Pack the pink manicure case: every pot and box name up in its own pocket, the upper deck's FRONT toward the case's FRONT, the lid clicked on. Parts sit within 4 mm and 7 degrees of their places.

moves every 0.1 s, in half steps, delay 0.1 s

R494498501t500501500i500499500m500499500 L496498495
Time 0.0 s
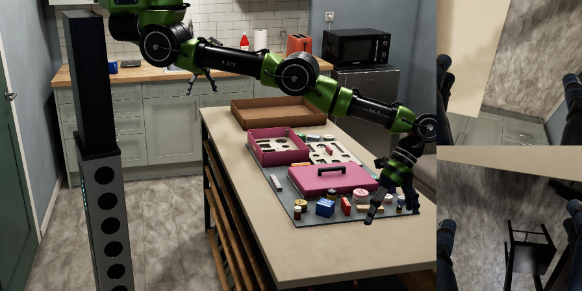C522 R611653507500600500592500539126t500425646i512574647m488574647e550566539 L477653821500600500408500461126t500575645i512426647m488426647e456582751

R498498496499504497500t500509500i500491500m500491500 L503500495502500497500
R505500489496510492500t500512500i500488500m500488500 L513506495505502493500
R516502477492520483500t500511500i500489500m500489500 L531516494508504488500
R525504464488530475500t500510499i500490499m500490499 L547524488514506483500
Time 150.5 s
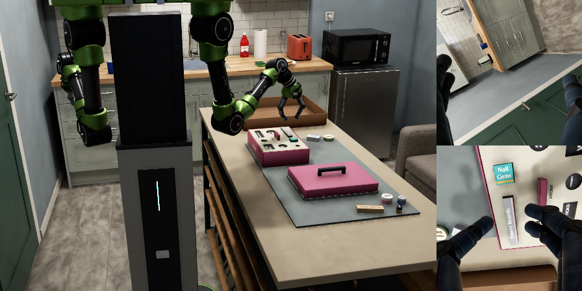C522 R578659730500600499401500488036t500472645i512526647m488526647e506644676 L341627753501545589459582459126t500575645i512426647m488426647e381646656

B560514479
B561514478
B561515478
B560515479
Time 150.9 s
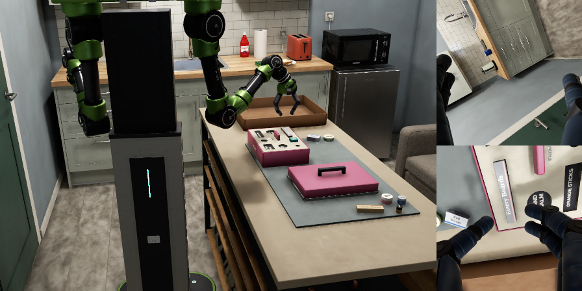C522 R575659746500600499400500494036t500472645i512526647m488526647e500644696 L340628784507545589456582462126t500575645i512426647m488426647e374646685

B557514480
B552512481
B547511483
B541510485
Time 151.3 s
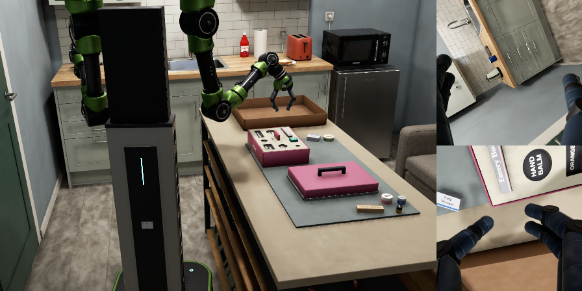C522 R573659762500600499400500500036t500472645i512526647m488526647e496644716 L340628814512545588454581464126t500575645i512426647m488426647e369646712

B533509488
B524506491
B516504495
hold
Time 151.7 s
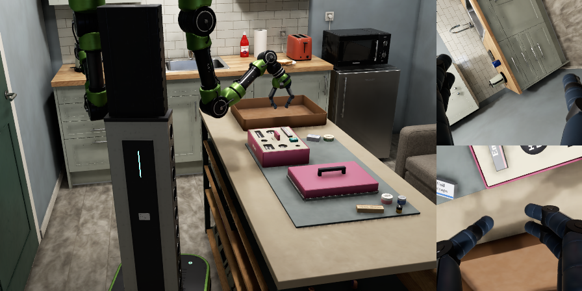C522 R573659771500600499400500504036t500472645i512526647m488526647e493644728 L342628831515545588453581466126t500575645i512426647m488426647e366646729

hold
hold
hold
hold
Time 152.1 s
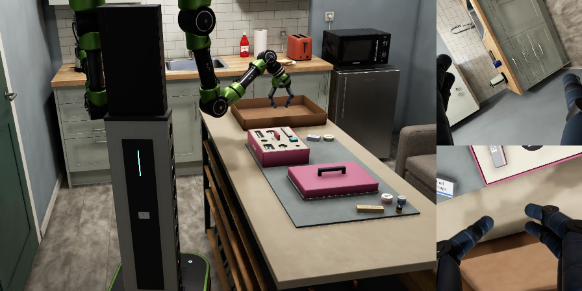C522 R573659772500600499400500504036t500472645i512526647m488526647e493644730 L342628833515545588453582467126t500575645i512426647m488426647e366646731

hold
R510500500500504500500t500493500i500507500m500508500
R527504492500508500500t500484500i500516500m500516500
R557518484500516500500t500485500i500515500m500516500
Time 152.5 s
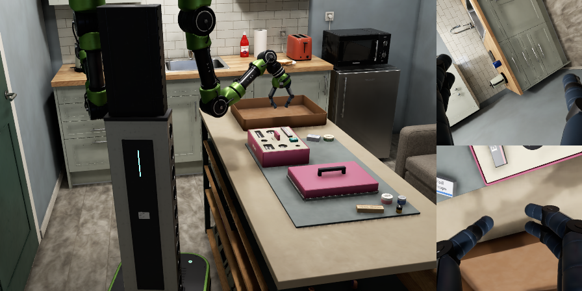C522 R573659772500600499400500505039t500471645i512528647m488527647e494644730 L342628834515545588453581466126t500575645i512426647m488426647e366646731

R584534480501524498500
R605554478501530498500
R615568477501532498500
R618578477501534498500t500499500
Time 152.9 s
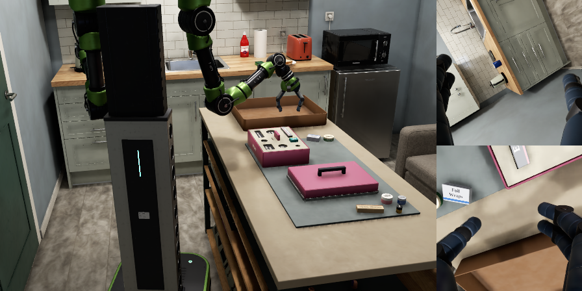C522 R586664769500600499401500517068t500457645i512542647m488542647e500642733 L342628833515545588453582467126t500575645i512426647m488426647e366646731

R615584477501532498500
R602586478501530498500
R585586483501524498500
R557574488499518497500
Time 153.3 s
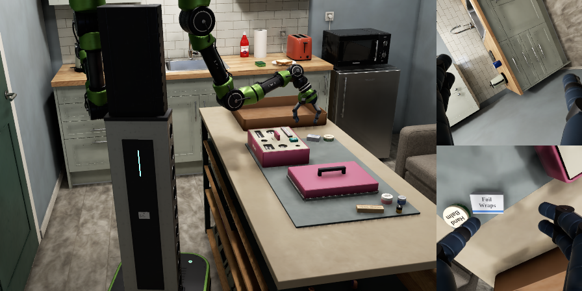C522 R606679766499600500406499535069t500456645i512542647m488543647e513638736 L342628834515545588453581467126t500575645i512426647m488426647e366646731

R532558493
R511536495
hold
R498504499
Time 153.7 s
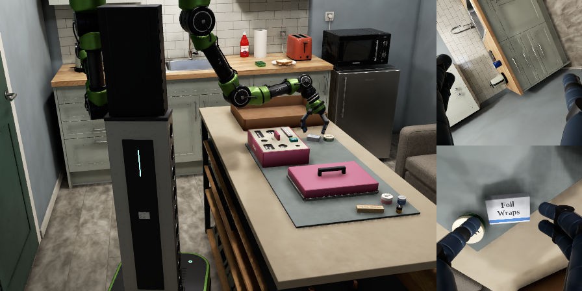C522 R614689764499600499410500543069t500456645i512542647m488543647e519635737 L343627833515545588453581467126t500575645i512426647m488426647e366646731

hold
hold
hold
R498510496
R497522493
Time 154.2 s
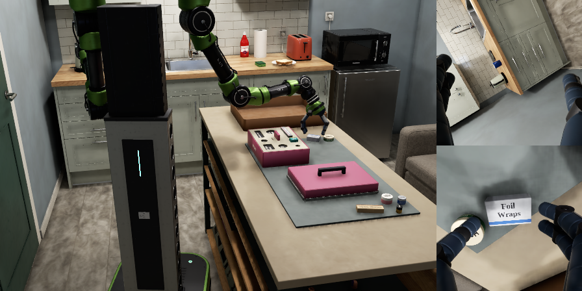C522 R614691764500600500410500543069t500456645i512542647m488543647e519635737 L342628833515545588453581466126t500575645i512426647m488426647e366646731

R497530493
R498526496t500504500i500496500m500496500
R497516498t500505500i500495500m500495500
Rt500505500m500495500
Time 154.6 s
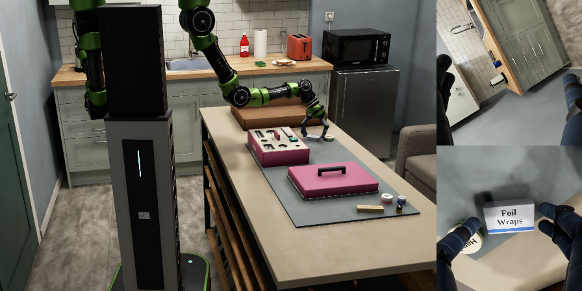C522 R614695764500600499410500543068t500457645i512542647m488542647e519635737 L342628833515545588453581466126t500575645i512426647m488426647e366646731

R497502498t500505500i500495500m500495500
Rt500505500i500495500m500495500
Rt500505500i500495500m500495500
Rt500502500i500499500m500499500
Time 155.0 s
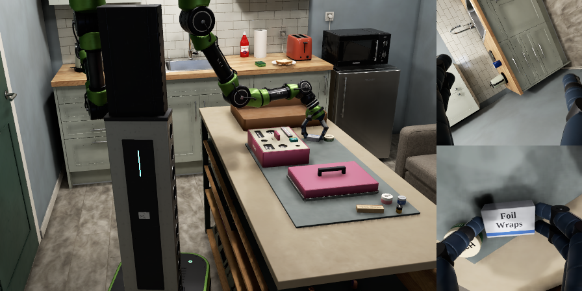C522 R613696764500600500410500543057t500462646i512536647m488536647e518635737 L342628833515545588453581466126t500575645i512426647m488426647e366646731

Rt500505499i500496499m500497499
Rt500508499i500494499m500494499
Rt500509499i500493499m500493499
R498494496502502501500t500510499i500492499m500492499
R489480488502506501500
R475462476501510498500
R452434453501520498500
R433410432500528500500
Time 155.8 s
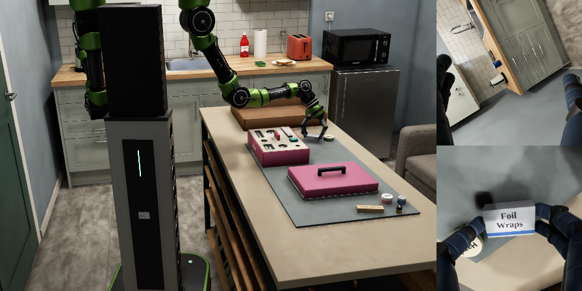C522 R612694762500600500411500545055t500464645i512536647m488536646e517636736 L343628834515545588453581466126t500575645i512426647m488426647e366646731

R417396416500536500500
R410398409499540502500
R403408404499544502500
R399422399499546502500
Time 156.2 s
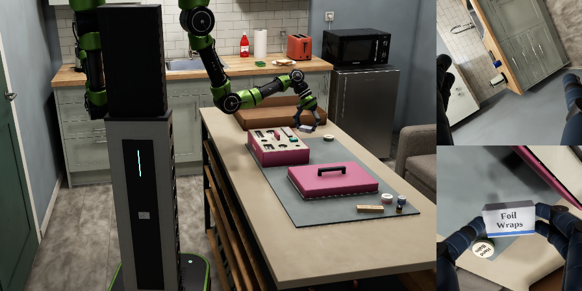C522 R600678750501600500421501561055t500464645i512536647m488536646e506641730 L342628833515545588453581466126t500575645i512426647m488426647e366646731

R392448392499548502500
R388472387499550502500
R385490385499550502500
R385498385499552502500
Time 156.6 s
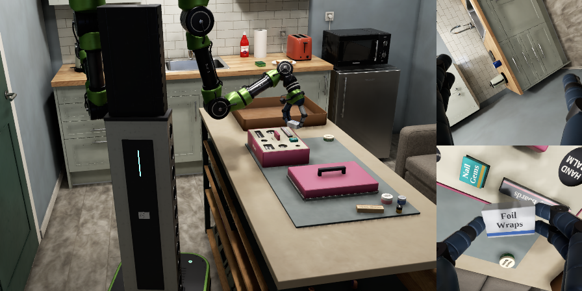C522 R582668732501600500441501580055t500464645i512536647m488536646e494644724 L342628833515545588453581466126t500575645i512426647m488426647e366646731

R386502383499552502500
R390510388499550502500
R404526403499544502500
R423544421499534502500
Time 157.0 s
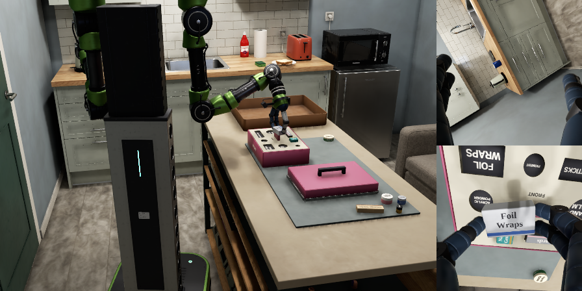C522 R565668715501600500464500593055t500464645i512536647m488536646e478646719 L342628833515545588453581466126t500575645i512426647m488426647e366646731

R450548449499522502500
R473540472499512502500
R491524489
R497512493
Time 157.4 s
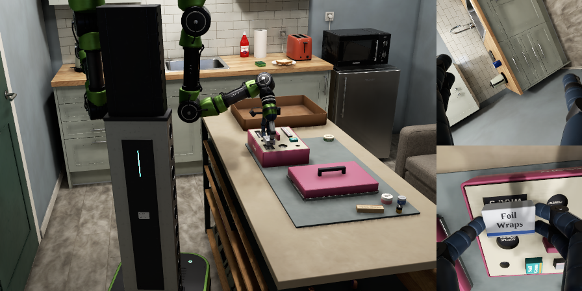C522 R552675703500600500483500599055t500464645i512536647m488536646e467645720 L342628833515545588453582466126t500575645i512426647m488426647e366646731

hold
hold
hold
R501504498
R502510497
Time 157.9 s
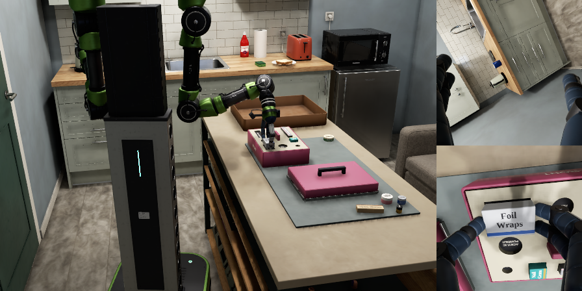C522 R552676702500600500484500599055t500464645i512536647m488536646e466645720 L342628833515545588453582466126t500575645i512426647m488426647e366646731

R502516497
R502520497
R501516498
hold
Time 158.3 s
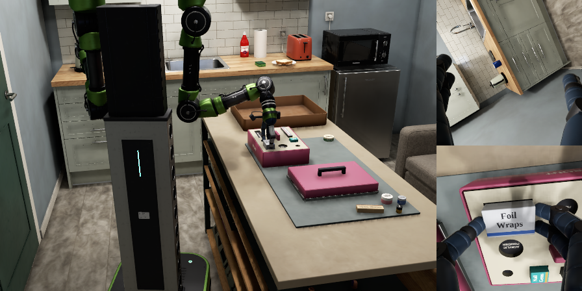C522 R552679702500600500484500599055t500464645i512536647m488536646e466645720 L342628833515545588453582466126t500575645i512426647m488426647e366646731

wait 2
Rt500506499i500494499m500494499
Rt500502500i500498500m500498500
Rt500499500i500501500m500501500
Rt500498500i500502500m500502500
Rt500497500i500504500m500504500
Rt500497500
hold
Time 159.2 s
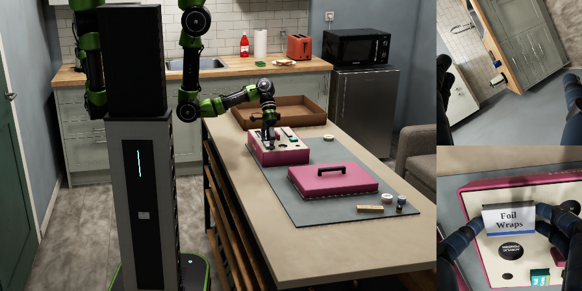C522 R552680702500600500484500599060t500461646i512538647m488538647e466645720 L342628833515545588453582466126t500575645i512426647m488426647e366646731

Rt500498500m500501500
R498496499
R502484501
R508468506500498500500t500504500i500496500m500496500
R528446519500492500500t500503500i500498500m500498500
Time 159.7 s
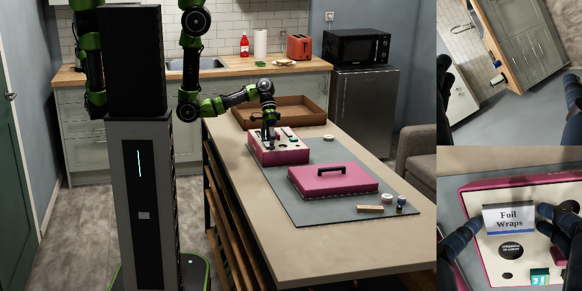C522 R552679702500600500484500599064t500459646i512540647m488540647e466645720 L342628833515545588453582466126t500575645i512426647m488426647e366646731

R548434536500486500500t500503500i500497500m500497500
R575442556500480500500t500503500i500498500m500498500
R597462574500474500500t500506499i500495499m500495499
R609482585502470501500t500501500i500499500m500499500
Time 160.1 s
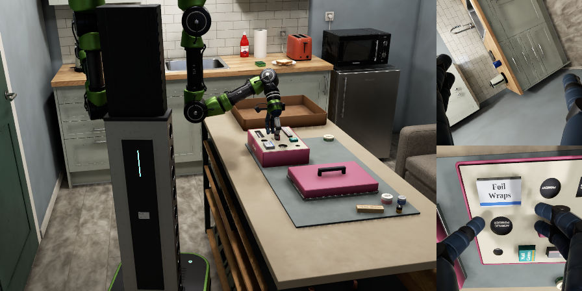C522 R559669707500600499477501597058t500462646i512538647m488537647e475646719 L342628833515545588453582467126t500575645i512426647m488426647e366646731

R614494588502468501500t500499500
R615498591503468499500
R615498591501468498500t500498500
R615498591501468498500
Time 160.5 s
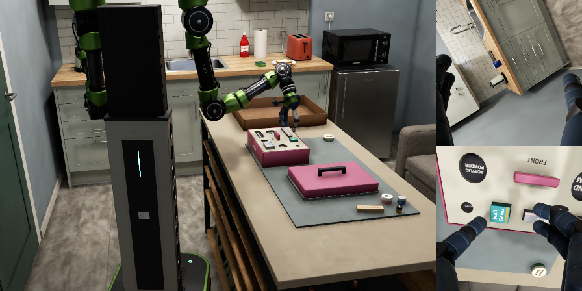C522 R579668722499600499460500591055t500464645i512536647m488536647e494645723 L342628833515545588453581466126t500575645i512426647m488426647e366646731

R616498589501468498500
R616502589501466498500
R614510588501466498500
R611528586501468498500
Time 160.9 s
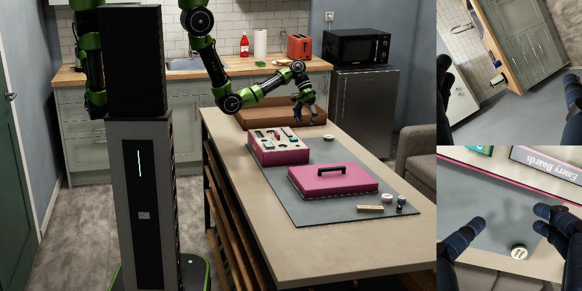C522 R599668738499600499443500582056t500463645i512536647m488536647e511639729 L342628834515545588453581467126t500575645i512426647m488426647e366646731

R608546584501470498500
R604566578502472497500
R596578573502474497500
R581584563502476497500
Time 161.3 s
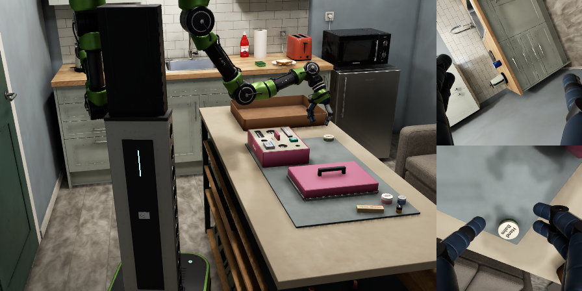C522 R616673751499600499430500571056t500463645i512536647m488536647e526631737 L342628833515545588453581467126t500575645i512426647m488426647e366646731

R564578549501482498500
R538562529501488498500
R518542512
R503522502
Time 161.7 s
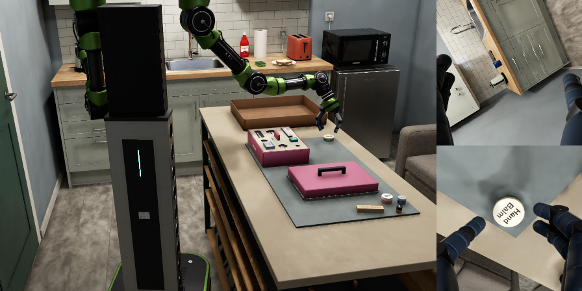C522 R630687762499600499421500561056t500463645i512536647m488536647e538621743 L343628834515545588453581467126t500575645i512426647m488426647e366646731

hold
hold
hold
hold
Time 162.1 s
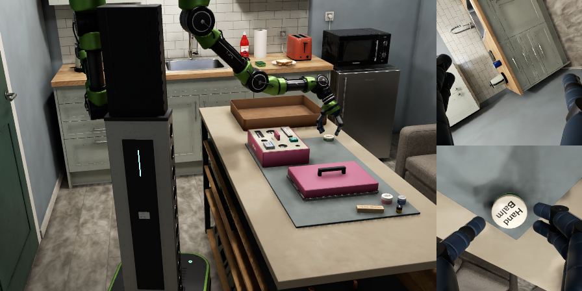C522 R632691763500600499420500560056t500463645i512536647m488536647e539620743 L342628833515545588453581467126t500575645i512426647m488426647e366646731

R501512496503500499500
R501524496
R501528496
R498524496t500504500i500495500m500496500
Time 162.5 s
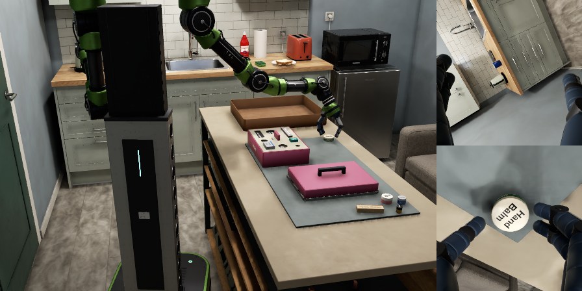C522 R632694763500600500420500560056t500463645i512536647m488536647e539620743 L342628833515545588453581466126t500575645i512426647m488426647e366646731

R498514496t500505500m500495500
R497506498t500505500i500495500m500495500
Rt500505500i500494500m500495500
Rt500505500i500494500m500495500
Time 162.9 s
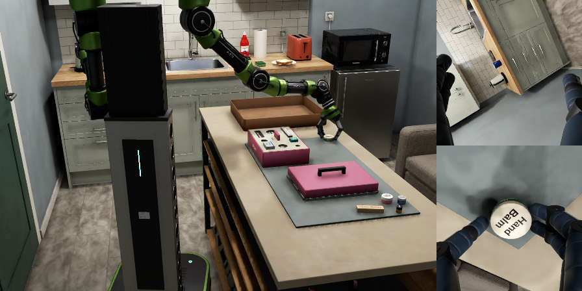C522 R632697763500600500420500560047t500467645i512532647m488532647e540619743 L342628833515545588453581466126t500575645i512426647m488426647e366646731

Rt500505500i500494500m500495500
Rt500501500i500498500m500499500
Rt500504499i500496499m500497499
Rt500508498i500494498m500495499
Rt500510498i500493498m500494499
R497494498t500509498
R485480494t500509498i500492498m500493498
R467462492500502500500
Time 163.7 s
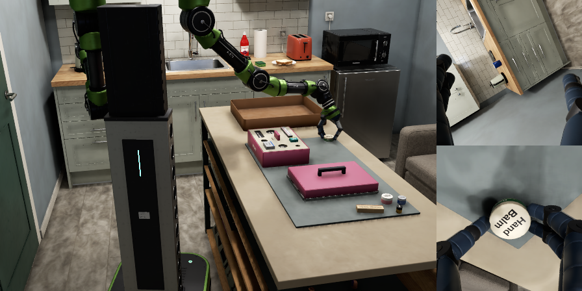C522 R632697763500600500420500560042t500470645i512529647m488529647e540619743 L342628833515545588453581466126t500575645i512426647m488426647e366646731

R435436485500506500500
R410414479500508500500
R387400474500510500500
R375400470500512500500
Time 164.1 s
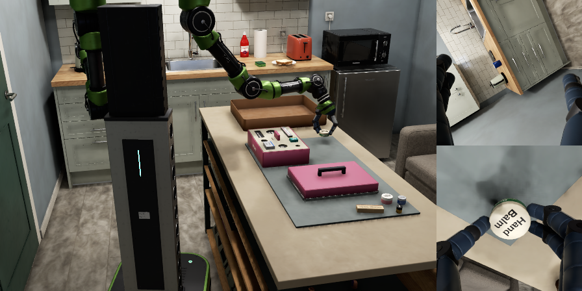C522 R624688761501600500422500562042t500470645i512528647m488529646e529628740 L343628833515545588453581466126t500575645i512426647m488426647e366646731

R363416467499514502500
R354438465499514502500
R348464464501514503500
R343482463501514503500
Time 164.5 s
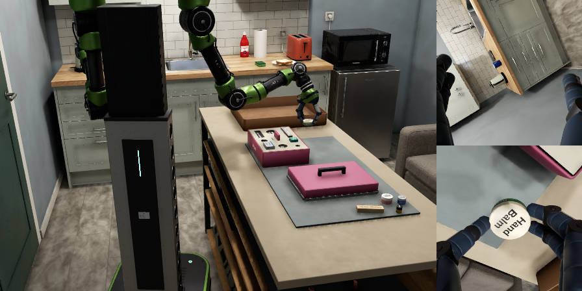C522 R601673756502600500427501568042t500470645i512528647m488529646e511639734 L342628833515545588453581466126t500575645i512426647m488426647e366646731

R342494462499516502500
R346500462498514503500
R367514467499514502500
R394526474501510503500
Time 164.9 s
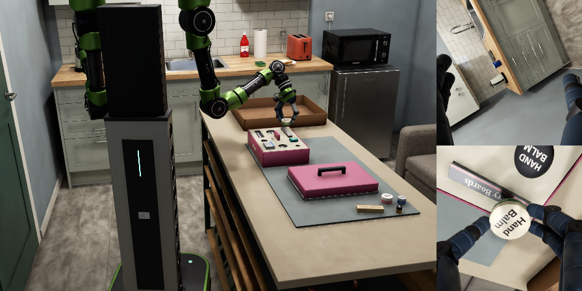C522 R575670750501600500433501574042t500470645i512528647m488529646e490645726 L342628833515545588453581466126t500575645i512426647m488426647e366646731

R432534482
R465532491499504502500
R489522495499502502500
hold
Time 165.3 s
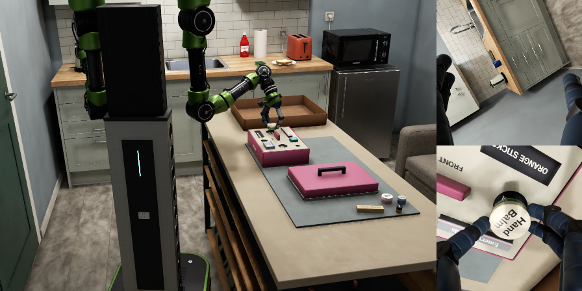C522 R560675747501600500436500577042t500470645i512528647m488529646e478646720 L342628833515545588453582466126t500575645i512426647m488426647e366646731

R499502497
hold
hold
R498504499
R498510499
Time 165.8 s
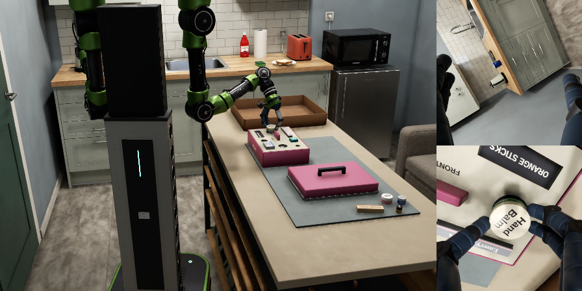C522 R560677747500600500436500577042t500470645i512528647m488529646e478646719 L342628833515545588453582466126t500575645i512426647m488426647e366646731

R498516499
R499518497
hold
R499506497
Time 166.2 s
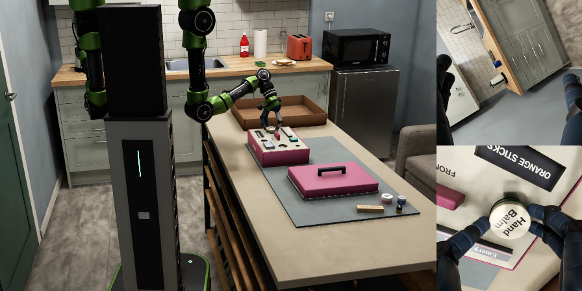C522 R560679747500600500436500577042t500470645i512528647m488529646e477646719 L342628834515545588453581466126t500575645i512426647m488426647e366646731

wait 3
Rt500505499i500496499m500497499
Rt500499500i500499500m500499500
Rt500498500i500501500m500501500
Rt500497500i500503500m500503500
Rt500497500i500504500m500504500
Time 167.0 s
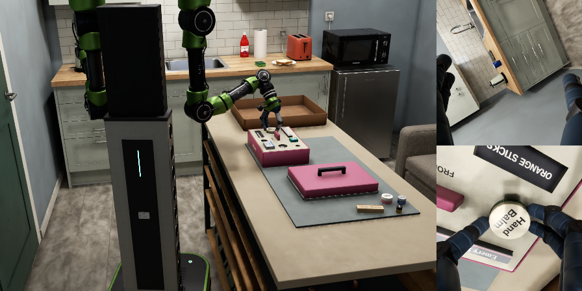C522 R560680747500600500436500577044t500468645i512529647m488530646e477646719 L342628834515545588453581466126t500575645i512426647m488426647e366646731

Rt500498500i500503500
Ri500503500m500501500
Rm500501500
R499494497i500501500
R499486497
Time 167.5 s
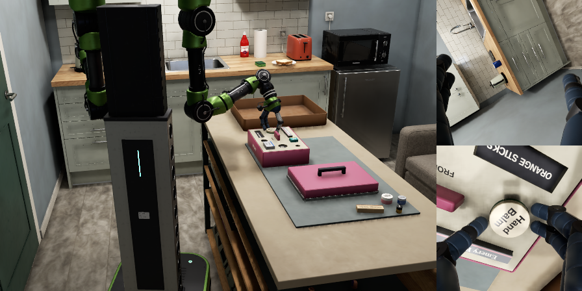C522 R560680747500600500436500577050t500466645i512533647m488533646e477646719 L342628834515545588453581466126t500575645i512426647m488426647e366646731

R499470497
R499452497
R498446499
R498454499
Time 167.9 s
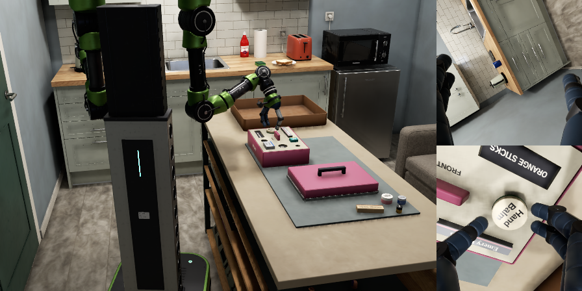C522 R560674747500600500436500577051t500466645i512534647m488533646e478646719 L342628834515545588453582466126t500575645i512426647m488426647e366646731

R498470499
R499484497
hold
hold
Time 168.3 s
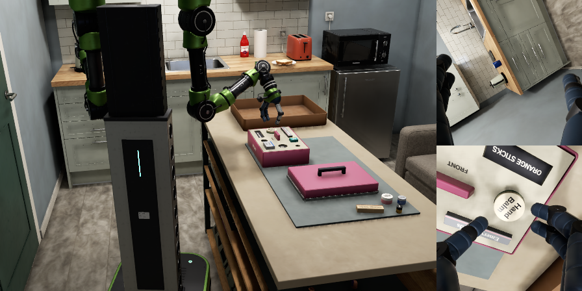C522 R560669747500600500436500577051t500466645i512534647m488533646e480646720 L342628834515545588453581466126t500575645i512426647m488426647e366646731

hold
B499500500
B494499500
B486497500
R499498494502500501500 B475494501
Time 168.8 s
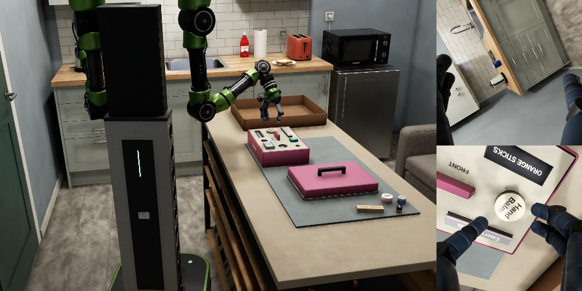C522 R560669747500600500436500577051t500466645i512534647m488533646e480646720 L342628833515545588453581466126t500575645i512426647m488426647e366646730

B465492501
L502494487 B456490501
B449488501
B442486501
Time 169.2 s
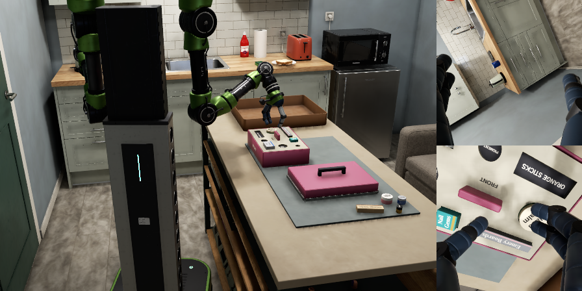C522 R562669733500600500436500577051t500466645i512534647m488533646e482646706 L344628819515545588453582466126t500575645i512426647m488426647e368646716

B437486501
B435486501
B434485501
B433484501
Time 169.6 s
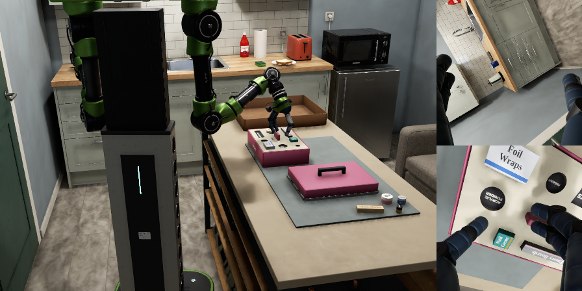C522 R566669707500600500436500577051t500466645i512534647m488533646e486646680 L348628792515545588453581466126t500575645i512426647m488426647e373646689

B435485501
B439486501
R500500500 B444487501
B450489501
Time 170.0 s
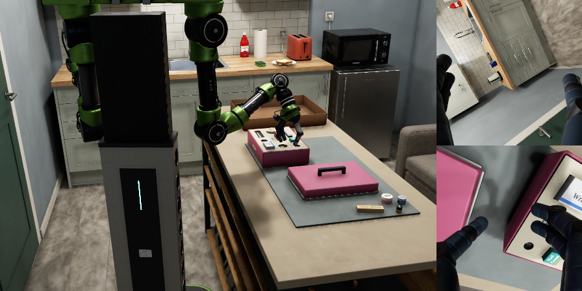C522 R570669682500600500436500577051t500466645i512534647m488533646e491646652 L352627766515545588453582466126t500575645i512426647m488426647e377646661

B458491501
B467493501
B477494501
B487497500
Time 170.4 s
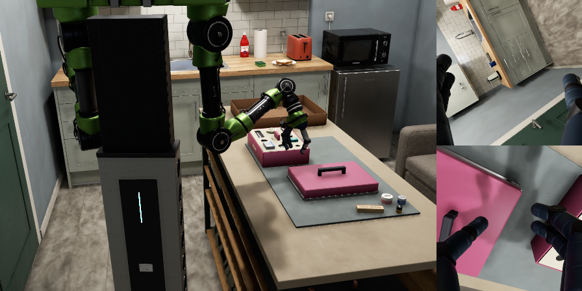C522 R574669660500600501436499576051t500466645i512534647m488533646e494646633 L355627743514545588453582466126t500575645i512426647m488426647e380646642

hold
hold
hold
hold
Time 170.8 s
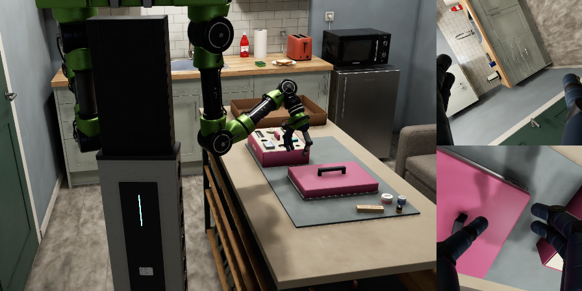C522 R575669657500600500436499576051t500466645i512534647m488533646e495646630 L356627741514545588453582466126t500575645i512426647m488426647e381646639

hold
hold
R513500487t500501500i500499500m500499500
R528500480500502500500t500505499i500496499m500497500
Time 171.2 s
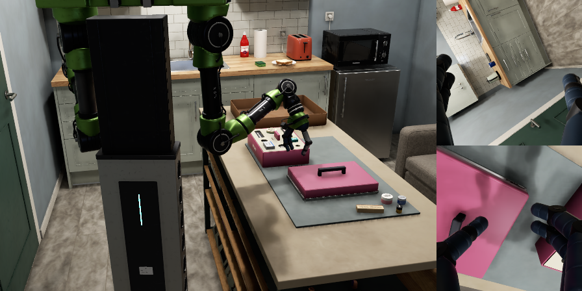C522 R574669657500600500436500576051t500466645i512534647m488533646e495646630 L356628741514545588453582466126t500575645i512426647m488426647e381646639

R558500462t500501500i500499500m500499500
R585498444500504500500t500504500i500496500m500497500
R611498426500506500500t500501500i500499500m500499500
R624498415500506500500t500505500i500496500m500496500
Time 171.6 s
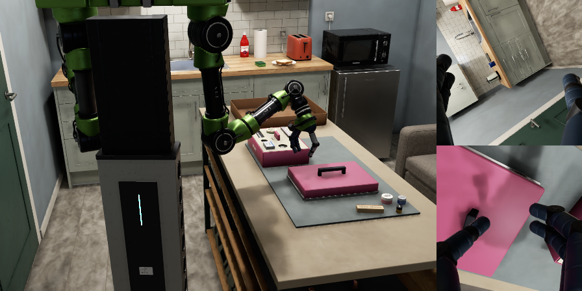C522 R583669652499600500436499577046t500468645i512531647m488532646e500646632 L356628741514545588453582466126t500575645i512426647m488426647e381646639

R630500410498506499500t500499500i500501500m500499500
R632500411499506497500i500501500
R632498411499506497500m500501500
R630500412499506497500
